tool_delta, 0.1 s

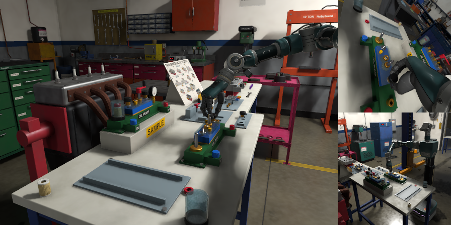R 174 288 934, 0 100 0, -89 0 -46, 18, tips 9 28 124, 25 59 125, 6 63 125, -10 43 56, -22 41 51. Base. Camera 392, 0 28 96, 100 1 0

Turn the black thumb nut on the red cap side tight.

R497500499500499515485t520531488i496486495m499483492r500500500l500500500 B500500500
